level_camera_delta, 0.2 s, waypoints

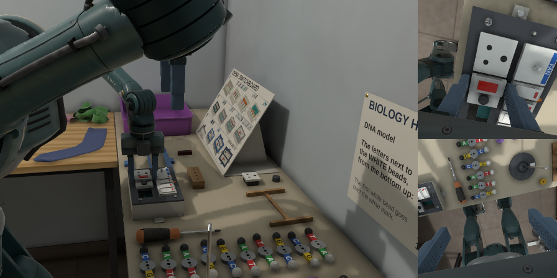R -58 173 681, 0 100 0, 24 0 -97, 110. L -162 490 1000, 0 100 0, 97 0 24, 50. Base. Camera 562, 1 35 94, 100 -4 0

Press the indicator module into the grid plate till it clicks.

R500500500 L500500500500500500510 B500500500
